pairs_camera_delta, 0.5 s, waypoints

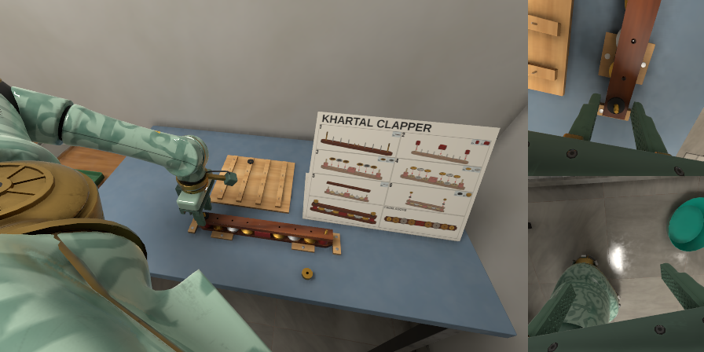R 354 749 161, -1 70 71, 1 71 -70, 110. L -160 101 634, 0 69 72, -16 72 -68, 40. Base. Head 43 46. Camera 1402, 0 -70 -72

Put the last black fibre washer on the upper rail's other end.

R: position x=+0 y=+0 z=+0 | L: position x=+12 y=-38 z=-2 rotation rx=+0.1 ry=-6.7 rz=-6.9 | head pan=-0.1 tilt=+0.0
